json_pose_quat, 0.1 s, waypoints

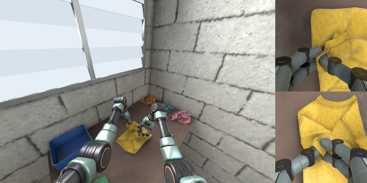R 580 -24 93, -11 44 -89, 72 65 23, 0, tips 0 -6 143, 12 6 145, -12 6 145. L 685 79 92, 13 -17 -98, -70 -71 2, 0, tips 0 6 143, 12 -7 146, -12 -7 146. Base. Head 0 28. Camera 144 3 670, 88 0 -47, 0 -100 0
{"right": {"position": [0.580, -0.024, 0.093], "rotation": [0.140, -0.373, -0.898, -0.186], "gripper": 0.000, "thumb": [0.000, -0.006, 0.143], "index": [0.012, 0.006, 0.145], "middle": [-0.012, 0.006, 0.145]}, "left": {"position": [0.685, 0.079, 0.092], "rotation": [0.052, 0.920, -0.378, 0.093], "gripper": 0.000, "thumb": [0.000, 0.006, 0.143], "index": [0.012, -0.007, 0.146], "middle": [-0.012, -0.007, 0.146]}, "base": [0.000, 0.000, 0.000], "head": [0.001, 0.487]}

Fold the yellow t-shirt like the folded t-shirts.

{"right": {"position": [0.582, -0.027, 0.092], "rotation": [0.141, -0.372, -0.899, -0.184], "gripper": 0.001, "thumb": [0.000, 0.004, 0.139], "index": [0.012, -0.002, 0.142], "middle": [-0.012, -0.002, 0.142]}, "left": {"position": [0.687, 0.076, 0.091], "rotation": [0.051, 0.918, -0.381, 0.098], "thumb": [0.000, -0.003, 0.139], "index": [0.012, 0.002, 0.142], "middle": [-0.012, 0.001, 0.142]}, "base": [-0.007, 0.007, 0.000], "head": [0.001, 0.490]}
